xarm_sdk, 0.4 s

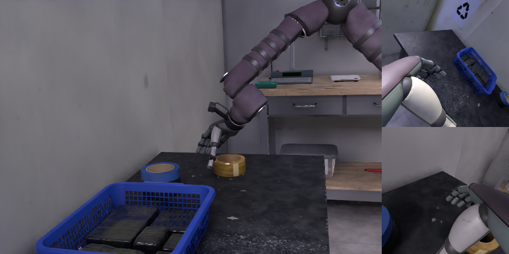R 516 -614 69, 42 -20 -89, -33 -94 6, 114, tips 15 -31 134, 21 116 137, 4 117 137, -13 118 132, -29 118 114. L 523 67 260, 1 -90 -43, -93 -17 33, 114, tips 15 24 137, 21 -109 141, 4 -109 141, -13 -110 136, -28 -111 118. Camera 1127 461 452, -46 -86 -22, -87 48 -6
right.set_servo_cartesian([515.7, -614.0, 68.7, 176.3, -27.3, -17.9])
right.set_gripper_position(850)
right.move_thumb(15.2, -31.0, 133.9)
right.move_index(20.9, 116.2, 137.1)
right.move_middle(4.1, 116.7, 136.8)
right.move_ring(-12.7, 117.6, 132.2)
right.move_little(-29.2, 117.5, 113.6)
left.set_servo_cartesian([523.2, 67.1, 259.9, 142.8, -57.0, -47.4])
left.set_gripper_position(850)
left.move_thumb(15.0, 24.4, 137.4)
left.move_index(21.1, -109.3, 140.6)
left.move_middle(4.0, -109.3, 140.5)
left.move_ring(-12.6, -110.0, 135.9)
left.move_little(-28.1, -111.1, 118.1)

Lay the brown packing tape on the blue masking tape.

right.set_servo_cartesian([418.1, -619.6, 69.1, 176.5, -28.8, -23.6])
right.move_thumb(15.2, -31.8, 133.6)
right.move_index(20.9, 116.6, 137.0)
right.move_middle(4.1, 116.9, 136.8)
right.move_ring(-12.8, 117.6, 132.4)
right.move_little(-29.2, 117.6, 113.6)
left.set_servo_cartesian([523.2, 67.0, 259.9, 142.9, -57.1, -47.3])
